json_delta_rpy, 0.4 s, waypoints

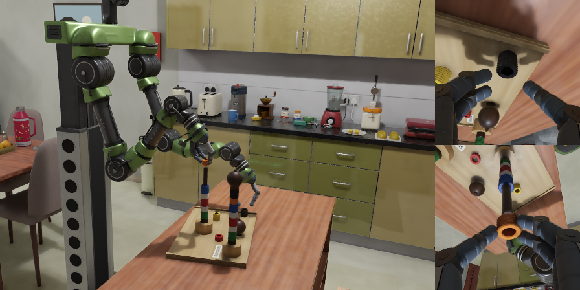R 519 -179 1113, 20 34 -92, -87 50 0, 23, tips 0 -20 145, 12 20 146, -12 20 147. L 646 15 874, 10 -38 -92, 97 26 0, 38, tips 0 28 145, 12 -27 146, -12 -27 146. Camera 922 -1560 1547, -24 94 -25, 97 26 3

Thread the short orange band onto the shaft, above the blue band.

{"right": {"position": {"x": 0.0, "y": 0.0, "z": -55.0}, "rotation": {"roll": -0.3, "pitch": -0.2, "yaw": -0.3}, "grip": 0.06, "thumb": {"thumb_x": 0.0, "thumb_y": 5.0, "thumb_z": -0.7}, "index": {"index_x": 0.0, "index_y": -3.2, "index_z": -1.0}, "middle": {"middle_x": 0.0, "middle_y": -5.4, "middle_z": -2.0}}, "left": {"position": {"x": -0.3, "y": -0.4, "z": -0.1}, "thumb": {"thumb_x": 0.0, "thumb_y": 1.2, "thumb_z": 0.2}, "index": {"index_x": 0.0, "index_y": 0.1, "index_z": 0.6}, "middle": {"middle_x": 0.0, "middle_y": -0.4, "middle_z": 0.3}}}
